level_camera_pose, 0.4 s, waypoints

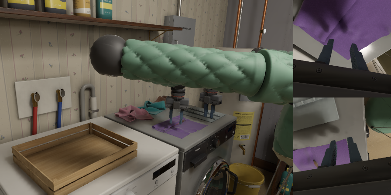R 357 393 1143, 0 100 0, 73 0 -68, 25. L 161 392 1030, 0 100 0, 98 0 -20, 38. Base. Camera 449, 1 26 97, 100 -4 0
R589598536500600500573500432025 L540598508500600500598500480038 B500500500

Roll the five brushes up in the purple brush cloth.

R587599534500600500573500432022 L543598501500600500590500456031
